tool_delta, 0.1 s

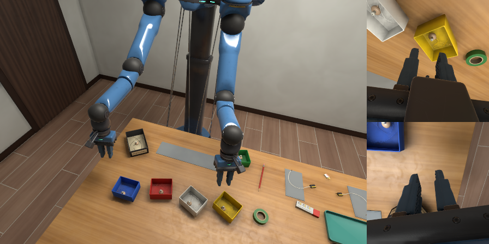R -323 755 566, -4 99 -15, -100 -3 6, 25. L 193 763 442, -3 95 -31, 99 6 11, 30. Camera 909, 2 69 72, 100 -3 0

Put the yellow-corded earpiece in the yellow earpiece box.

R499500499500500500540 L527476479502500506540
